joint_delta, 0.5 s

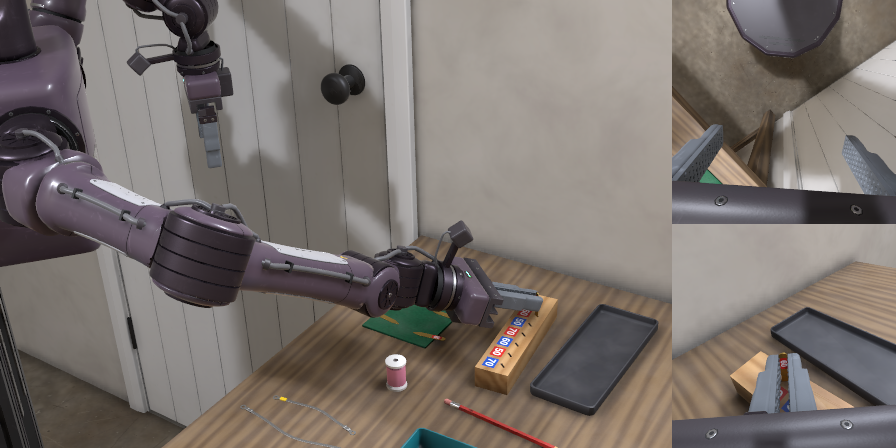R joints 89 56 -122 94 9 -37 -78, 703 -290 60, 94 -2 -35, -2 -100 0, 7. L joints 156 19 -112 126 -51 51 -157, 307 20 238, 0 0 -100, 0 100 0, 110. Torso joints 593. Camera 230 -1342 808, 17 86 -47, 97 -23 -7

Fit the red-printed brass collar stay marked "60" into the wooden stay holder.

R492494498492510501499493 L500500499499500500499500
